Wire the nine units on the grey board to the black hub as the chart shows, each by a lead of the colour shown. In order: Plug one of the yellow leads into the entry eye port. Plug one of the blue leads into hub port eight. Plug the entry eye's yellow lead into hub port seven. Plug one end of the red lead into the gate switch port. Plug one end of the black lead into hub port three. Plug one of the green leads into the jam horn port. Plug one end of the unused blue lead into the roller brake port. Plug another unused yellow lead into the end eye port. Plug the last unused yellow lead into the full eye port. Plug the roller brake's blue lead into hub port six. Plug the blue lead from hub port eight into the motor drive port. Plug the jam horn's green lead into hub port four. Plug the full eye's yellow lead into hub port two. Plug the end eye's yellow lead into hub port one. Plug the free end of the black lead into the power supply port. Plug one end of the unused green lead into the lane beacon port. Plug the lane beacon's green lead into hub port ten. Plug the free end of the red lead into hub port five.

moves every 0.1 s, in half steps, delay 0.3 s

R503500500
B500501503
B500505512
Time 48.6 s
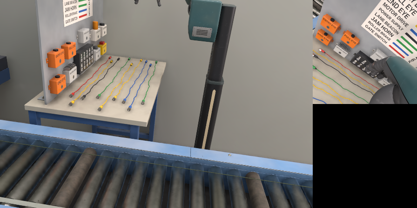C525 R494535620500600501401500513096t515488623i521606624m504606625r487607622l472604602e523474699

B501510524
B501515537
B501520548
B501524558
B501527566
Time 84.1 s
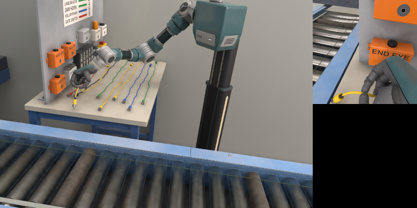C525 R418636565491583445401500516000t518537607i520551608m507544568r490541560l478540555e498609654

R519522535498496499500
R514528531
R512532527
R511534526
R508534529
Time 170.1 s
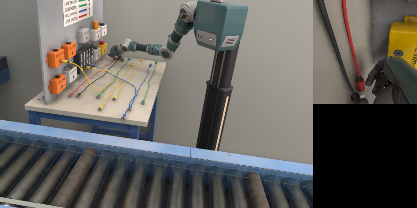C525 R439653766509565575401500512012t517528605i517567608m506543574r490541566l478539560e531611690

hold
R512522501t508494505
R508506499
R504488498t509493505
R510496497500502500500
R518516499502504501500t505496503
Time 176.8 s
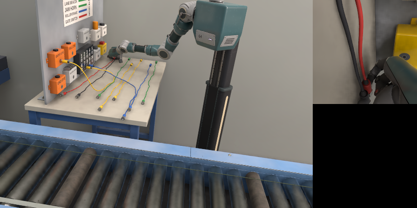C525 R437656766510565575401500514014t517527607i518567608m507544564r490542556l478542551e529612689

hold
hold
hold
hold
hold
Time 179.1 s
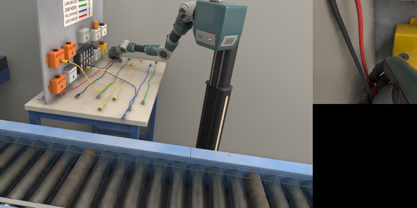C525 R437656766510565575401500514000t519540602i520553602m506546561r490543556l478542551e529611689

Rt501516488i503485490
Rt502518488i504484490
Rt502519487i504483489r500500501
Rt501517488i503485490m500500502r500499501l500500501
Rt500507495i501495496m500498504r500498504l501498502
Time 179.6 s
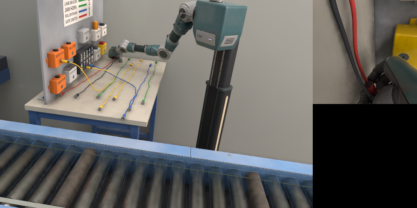C525 R437656766510565575401500514000t519542605i519552606m506546561r490544555l478542550e529611689

R501498498t499492500i499509500m500498509r500498507l501498505
Rt498485502i498515501m500498511l501498507
Rt498485503i498515502m500500511r500499503
Rt499490502i499509500m500501508r500500502
R501496498t500497499i500502500m500501503r500500502l500500502
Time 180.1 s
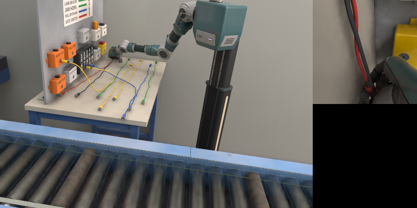C525 R437656766510565575401500514002t518536605i518561608m506543568r490541562l479539555e529611689

R501492498t500500499
R501486498i500498500m500500499r500500502
R502480497
R502480497i500499500r500499501
Rr500499501
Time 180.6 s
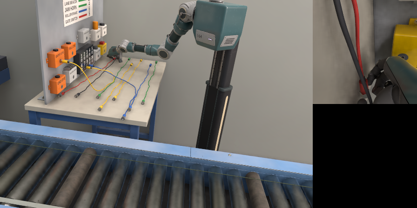C525 R437655766510565575401500514014t518527607i517567608m506544575r490541565l478539559e529611689

R503496500
hold
hold
hold
hold
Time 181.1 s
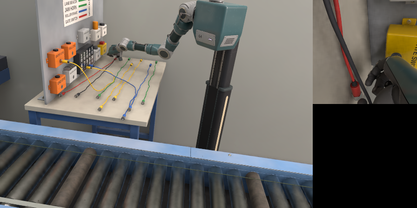C525 R437652766510565575401500514013t517527607i517567608m506544574r490540566l478539559e529611690

hold
hold
hold
hold
hold
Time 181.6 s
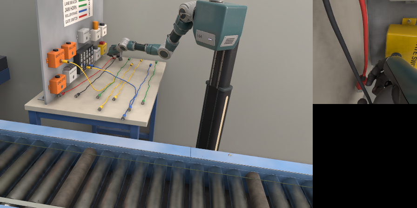C525 R437652766510565575401500514013t517527607i517567608m506544574r490540566l478539559e530611690

R487508485500496500500
R475518473500492500500
R480520477
R493514490
R502508497
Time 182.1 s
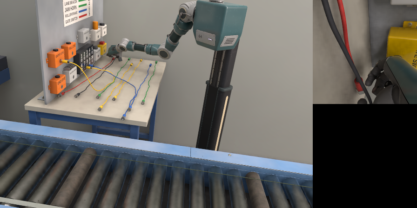C525 R434654763508565575401500511013t518527607i517567608m506544574r490540566l478539559e528611689

hold
hold
hold
R503498500t500503500i500497500
R503496500t500505500i500495500
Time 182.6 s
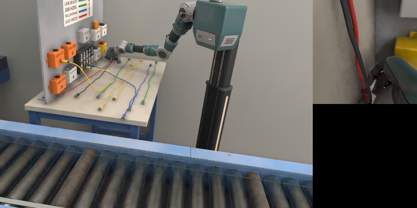C525 R433656762508565575401500510013t517527606i517567608m506544574r490540566l478539559e527612688

hold
Ri500495500
Ri501495500
Rt500501500i501495500
Rt500499500i500499500
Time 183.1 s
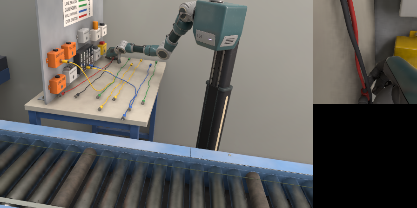C525 R433656762508565575401500510006t517532607i518562608m506544574r490540566l478539559e527612688

Rt501503498i501496498m500500499r500500499l501500499
Rt501508495i501493495m500500497r500500497l501500497
Rt501511494i502490494
Rm500500497r500500497
Rt501511495i502488494m500500497r500500497l501500498
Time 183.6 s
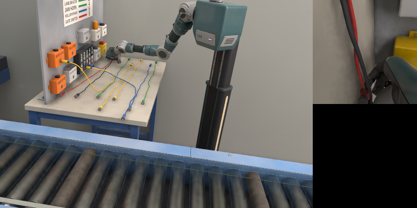C525 R433656762508565575401500510004t518533606i519558608m506544573r490540565l479539558e527612688

Rm500500497l501501498
R504488495t502519489i504481488m500500497r500500497l500500498
R508474489t504528480i507474479m500500497r500500497l500500498
R515448481501494498500t504530477i507472476m500500497l500500498
R520420470501480496500t504531476i507471475m500500497r499501498l500501498
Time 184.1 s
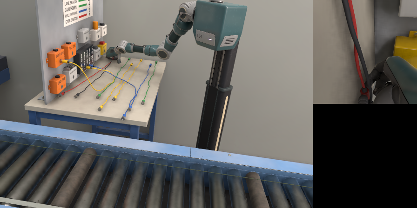C525 R433656762508565575401500510003t518533606i518558608m507544568r491540561l479540555e528612688

R523400460500470493500m500500497
R525396454499468492500m500501498r500501499l500501499
R525398451500468490500t504531475r500501499l500501499
R523400450500466490500
R523400447499466492500
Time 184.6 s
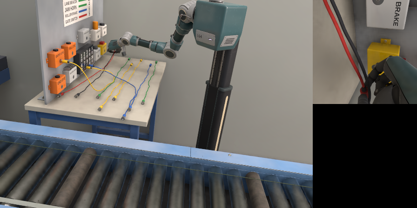C525 R437636754497565576400504493003t519534607i518559609m507544564r490541558l479540552e542609696

R524402445499466492500i508469474m500500499r500501499l500501499
R522404439500466493500
R519412432500464493500
R515422421499464494500
R510432412499466494500
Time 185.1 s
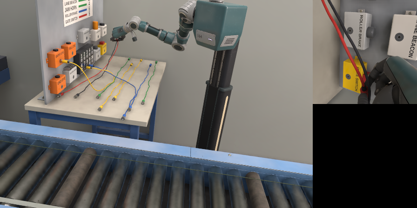C525 R443611740479565573408511463002t520535607i518560609m507545563r490542556l478542551e553598708

R504446402499466494500
R499460396499464494500
R496474394499464494500
R492486391501464496500
R491496390501464496500
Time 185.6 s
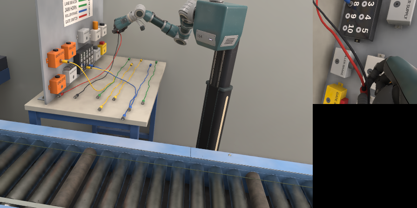C525 R444595717460566563424515436002t520535607i518560609m507545562r490542556l478542551e554591713

R491502390501464496500
R490510392500464497500
R487520392501464498500
R485534398501462498500
R480550407502462497500
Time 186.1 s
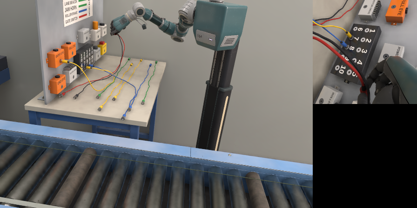C525 R441594688444567549449519416002t520536607i518560609m507545562r490542556l478542551e547588715

R471564425502462497500
R456574442501462498500
R438572463501462498500
R418560483502464497500
R420540497503472500500
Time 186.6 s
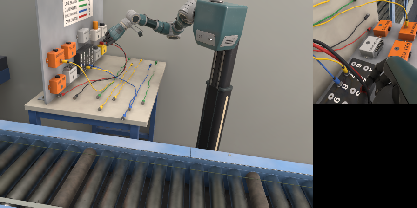C525 R434608666432567530480522405002t520536607i518560609m507545562r490542556l478542551e537585715

R443520502
R470506503
R486500502
hold
R500500500
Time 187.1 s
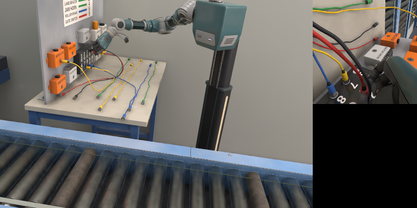C525 R417618663429568518498524403002t520536607i518560609m507545562r490542556l478542551e523578714

hold
hold
hold
hold
hold
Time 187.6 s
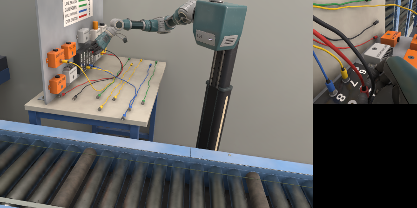C525 R416618664428567518498524403002t520536607i518560609m507545562r490542556l478542551e522578714

hold
hold
hold
hold
hold
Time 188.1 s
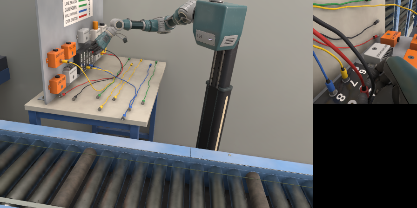C525 R416618664428567518498524403002t520536607i518560609m507545562r490542556l478542551e522578714

hold
hold
hold
hold
hold
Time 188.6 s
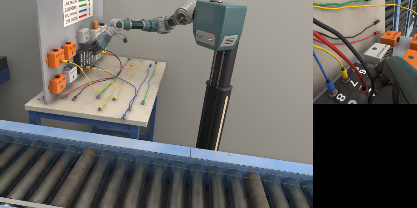C525 R416618664428567518498524403002t520536607i518560609m507545562r490542556l478542551e522578714

R502500501
R496512505
R493526510
R492534514
R492532514
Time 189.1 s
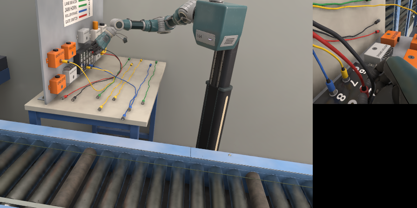C525 R416619664428567518498524403002t520536607i518560609m507545562r490542556l478542551e522578714

R497522508
hold
hold
hold
hold
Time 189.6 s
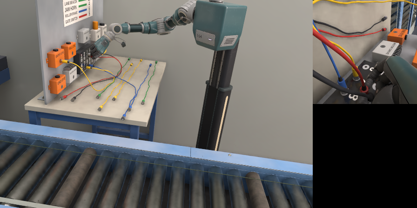C525 R414626667428567518498524403002t520536607i518560609m507545562r490542556l478542551e522580713

hold
hold
hold
hold
hold
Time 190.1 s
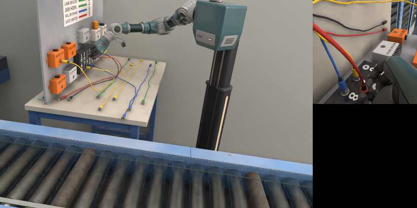C525 R414626667428567518498524403002t520536607i518560609m507545562r490542556l478542551e522580713

hold
hold
hold
hold
hold
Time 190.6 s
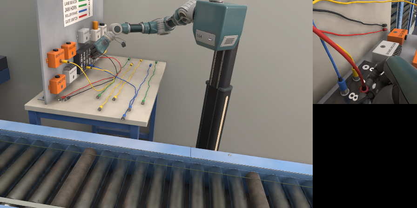C525 R414626667428567518498524403002t520536607i518560609m507545562r490542556l478542551e522580713

hold
hold
hold
hold
hold
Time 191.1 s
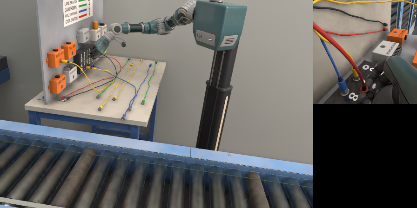C525 R414626667428567518498524403002t520536607i518560609m507545562r490542556l478542551e522580713

hold
hold
hold
R500498500500500503500
R497498500
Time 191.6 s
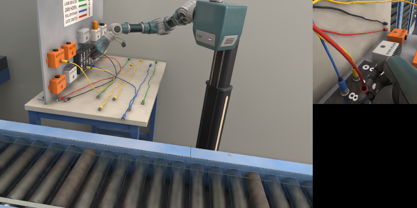C525 R414626667428567518498524403002t520536607i518560609m507545562r490542556l478542551e522580713

R494498501
R493496500
R492498501
R492498501
hold
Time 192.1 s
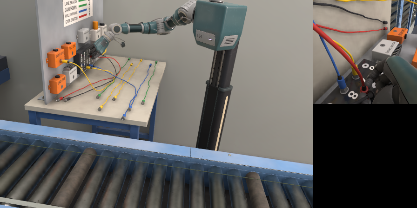C525 R412625667428567518498524403002t520536607i518560609m507545562r490542556l478542551e521580713

hold
hold
hold
R492496501
R489496502
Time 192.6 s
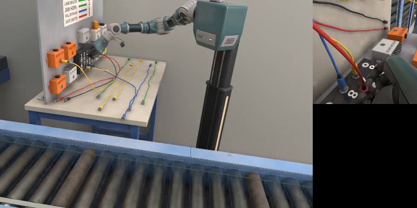C525 R412625667428567518498524403002t521536607i518561609m507545562r490542556l478542551e520580712

R487496500
R487498500
R485498503
R485496506
R485496503
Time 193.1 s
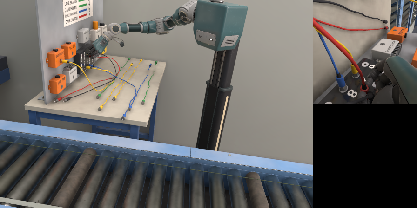C525 R411625667428567518498524403001t522537606i518561608m507545562r490542556l478542551e519579712

R484496501
hold
Rt499526478r499501500
hold
hold
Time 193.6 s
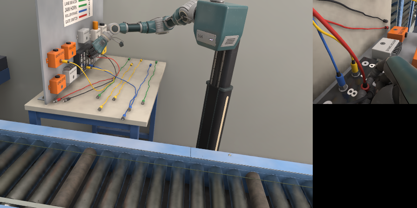C525 R410626667428567518498524403000t525540605i518563608m507545562r490542556l478542551e518579712

R493494502
hold
hold
R494494505
R491494506
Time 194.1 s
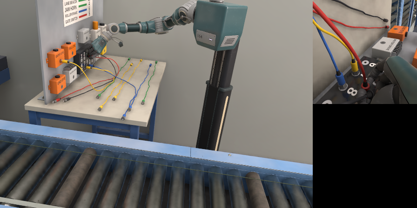C525 R409626667428567518498524403000t525540605i518563608m507545562r489543556l478542551e518579712

hold
R489494504
R488492509
R487492507
R488494503
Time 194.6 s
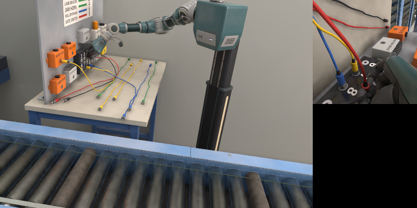C525 R409626668428567518499524403000t525540605i518563608m507545562r489543556l478542551e518579711

hold
hold
R489494504
hold
hold
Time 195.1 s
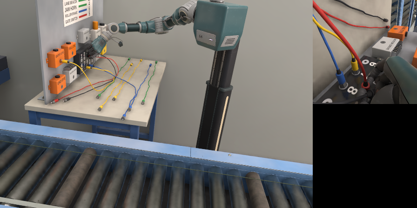C525 R409625668428567518499524403000t525541605i518564608m507545562r489543556l478542551e517579711

hold
R494498498t499521484i507468480
R500500493t499510494i503485494
R500500493t500500499i500500501
R501498496t500500499i500502499
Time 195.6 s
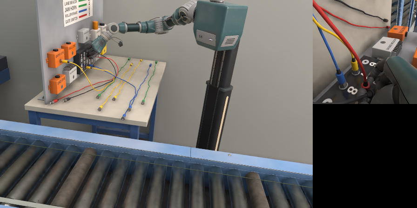C525 R409625668428567518499524403000t525541605i518563608m507545562r489543556l478542551e517579711

R502498497t499499499i499503499
R505494496t499499500i499503500
R510486493t499498500i499504500
R516476492i500502500
R519462492t500499499i500499500
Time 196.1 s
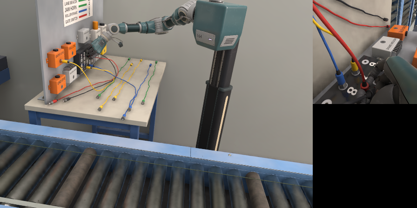C525 R409625667428567518498524403003t525537605i517565608m507545562r489543556l478542551e518579712

R519454492i500497500
R515466494
hold
hold
hold
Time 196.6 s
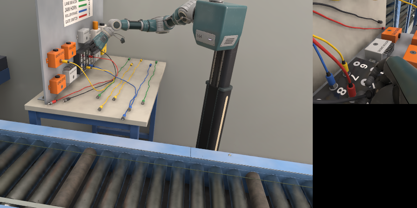C525 R413617665428566518498524403005t525536605i517565608m507545562r489543556l478542551e520578713

hold
hold
hold
hold
hold
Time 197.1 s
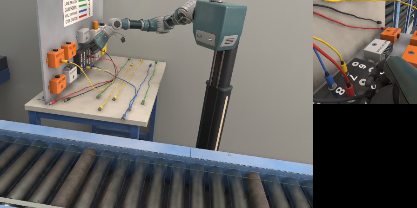C525 R413617665428567518498524403004t525536605i517565608m507545562r489543556l478542551e520578713

Rt499498501m500499502r500499501l500499501
Rt496495501m500499506r500500503
Rt494495501i500499500m500498507r500499504l501498505
Rm500499507l501499503
Rt496498501m500500506r501497504l501499506
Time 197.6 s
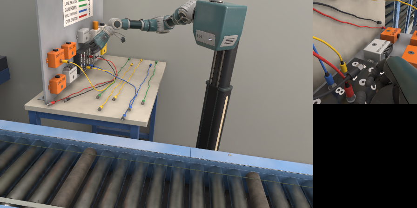C525 R413617665428567518498524403006t524534605i517565608m507544565r490542557l478541551e520578713

Rr500498504
Rl500499504
Rr500500502l500500502
Rm500500501r500500502l500500501
hold
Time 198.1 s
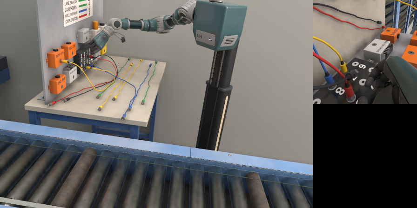C525 R413617665428567518498524403009t518530606i518564608m507543573r490540564l479539558e520578713

hold
hold
hold
hold
hold
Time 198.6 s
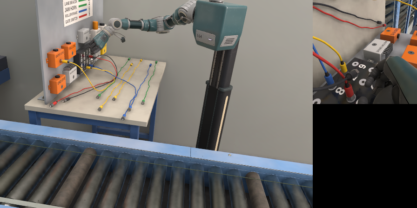C525 R413617665428567518498524403009t518530606i518564608m507543574r490540565l478539559e520578713

hold
hold
hold
hold
hold
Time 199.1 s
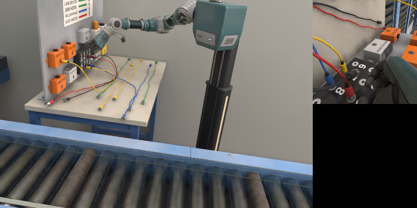C525 R413617665428567518498524403009t518530606i518564608m507543574r490540565l478539559e520578713

hold
hold
hold
hold
hold
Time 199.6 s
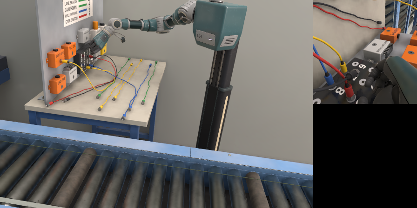C525 R413617665428567518498524403009t518530606i518564608m507543574r490540565l478539559e520578713

hold
hold
hold
hold
hold
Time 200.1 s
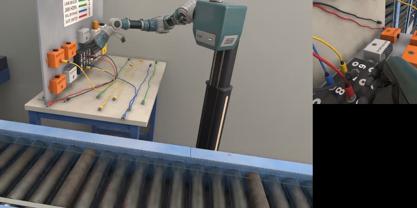C525 R413617665428567518498524403009t518530606i518564608m507543574r490540565l478539559e520578713

hold
hold
hold
hold
hold
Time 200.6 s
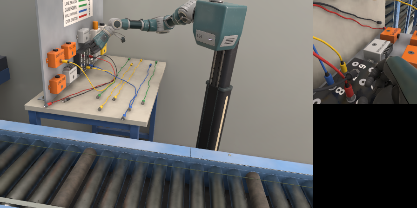C525 R413617665428567518498524403009t518530606i518564608m507543574r490540565l478539559e520578713

hold
hold
hold
hold
hold
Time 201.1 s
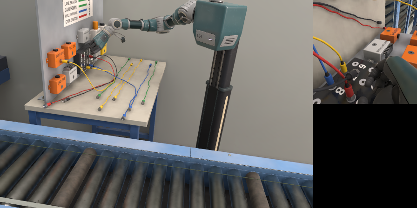C525 R413617665428567518498524403009t518530606i518564608m507543574r490540565l478539559e520578713

R518484496t500499500i500501500
R536472492496502502500
R559466492485508506500
R572468495476516509500e583546503
R576472500472522507500
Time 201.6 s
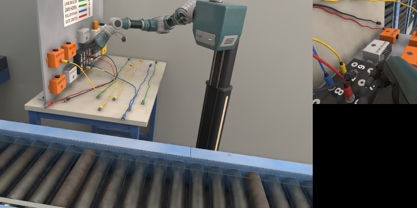C525 R416615665427566518497523403010t518529606i518565608m507543574r490540566l478539559e523579714

R570476501470524503500
R560482500471524498500
R548486499472526497500
R537490501474526495500
R530490500474526495500
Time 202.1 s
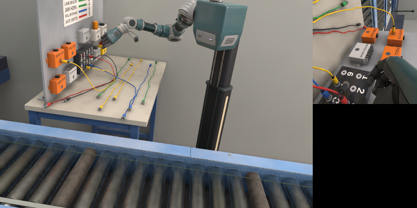C525 R433608665428568515479499402010t518529606i518565608m507543574r490540566l478539559e544591713

R523492503473526492500
R518494503473526492500
R512498504473528492500
R509498504474528491500
R506498505476526492500
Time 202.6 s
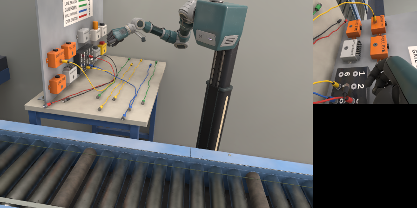C525 R441606666435575513456478413010t518529606i518565608m507543574r490540566l478539559e554599707

R502500507476526492500
R500502507474528491500
R497502508474528491500
R495504506477528490500
R494506508477528490500
